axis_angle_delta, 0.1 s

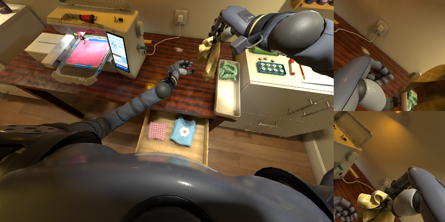R 534 -71 547, 43 30 -85, 70 49 52, 0, tips 13 37 125, 22 51 126, 3 54 127, -13 47 122, -28 49 110. L 578 -31 362, 49 -85 -20, -87 -50 1, 32, tips 15 -23 125, 21 -71 126, 4 -70 126, -12 -70 122, -28 -72 109. Base. Camera 110 11 802, 41 8 -91, 19 -98 0

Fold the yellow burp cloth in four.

right position: 0.0 0.0 0.0; gripper: 0.0; thumb: 0.7 4.1 -2.2; index: -0.4 -2.3 -1.2; middle: 0.2 -1.4 -0.7; ring: 0.0 0.1 0.0; little: 0.0 0.0 0.0
left position: 0.2 -0.4 -0.1; gripper: 3.2; thumb: 0.0 0.0 0.0; middle: 0.0 0.0 0.0; ring: 0.0 0.0 0.0; little: 0.0 0.0 0.0
base: 0.0 0.0 0.0
